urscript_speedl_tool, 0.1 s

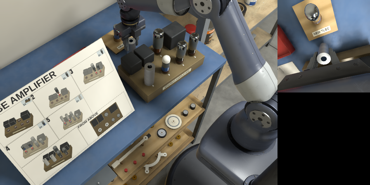R -31 845 814, 0 100 0, 77 0 63, 36. Base. Camera 910, 0 82 57, 100 0 0

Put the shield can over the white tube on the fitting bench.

speedl(in_tool([0.000, 0.000, 0.000, 0.00, 0.00, 0.00]), a=5)
rq_move(138)
set_base([0.000, 0.000, 0.00])
